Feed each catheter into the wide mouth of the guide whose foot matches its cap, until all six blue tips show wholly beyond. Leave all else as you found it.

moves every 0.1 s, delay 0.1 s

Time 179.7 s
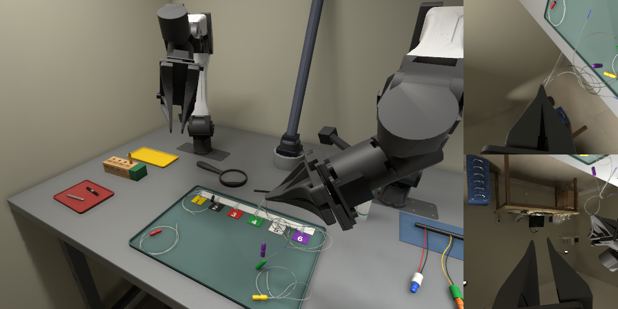C528 R471552362510549413596517521018 L512558328413549500548585481000

hold
R505510501501501501506 L499490501499500501500
R511513494500505502500 L497472504499499502500
R519518490499506504500 L495461507
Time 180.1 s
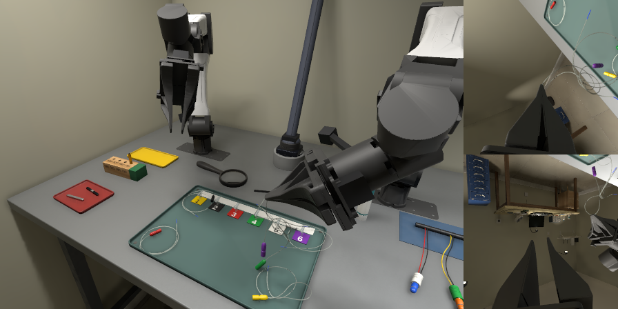C528 R471552362510549414596517521020 L512558328413549500548585481000

R524521486498508505500 L494453509
R525523484497509506500 L494449510
R523526485497510507500 L495451513499498501500
R523526486495511507500 L495453514500496500500
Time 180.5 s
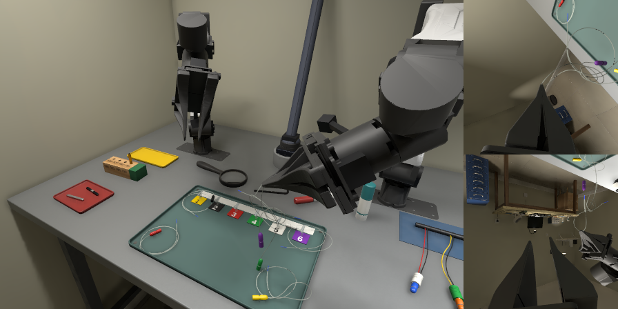C528 R479556360508550414596521521024 L510549329412547499547586480000

R523524486494511507500 L495454515500495500500
R521523486493511507500 L493453516500493501500
R519521485493511506500 L491453516499492502500
R515517486493511505500 L488450514498490505500
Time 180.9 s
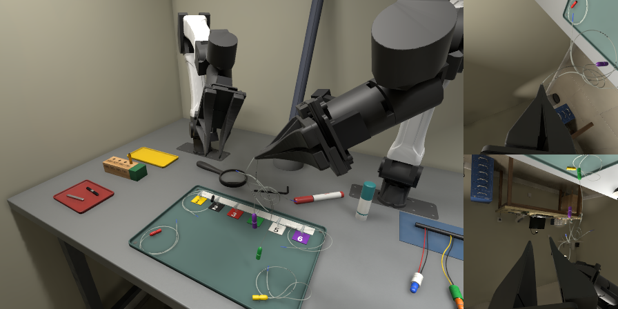C528 R489563358502548413595528517024 L507539331412547497546586480000

R511514489493510503500 L485446512496489508500
R505509492 L485445511497487510500
L485445510497486512500
L484453509498485512500
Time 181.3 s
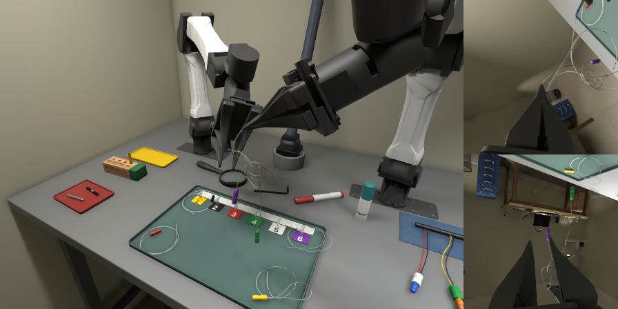C528 R494567355495545411594533511024 L503530335411545492545588483000

L484461509499485511500
R499506498 L485465507500486511500
L487469506501487511500
L490474503501489510500
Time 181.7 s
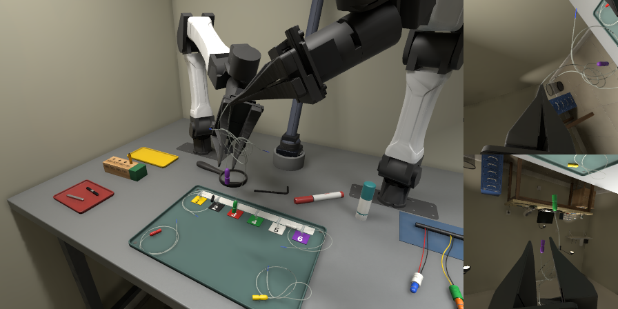C528 R494566354493542410594533508024 L498522339409539483541590488000

L492478501501490509500
L495482501500493508500
hold
hold
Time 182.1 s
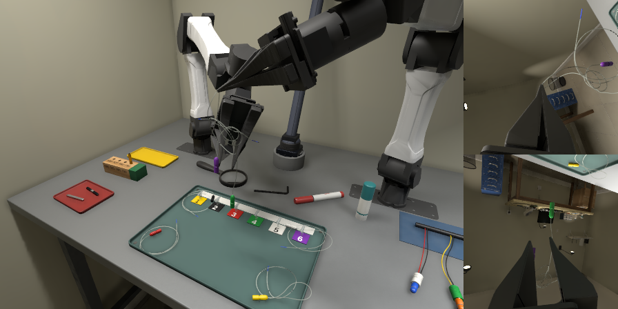C528 R494566354492542410594533507024 L495518340409534477537593493000

L502488502
hold
hold
R500508499
